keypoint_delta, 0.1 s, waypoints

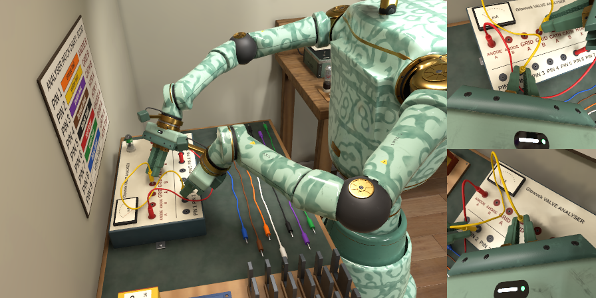R -223 601 789, -37 78 -49, -81 -2 59, 10. L -125 602 707, -58 78 23, 37 0 93, 10. Base. Camera 699, -3 56 82, 100 6 0

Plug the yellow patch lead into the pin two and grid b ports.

R498508499495502508512502496 L499510499498500492505500511 B500500500
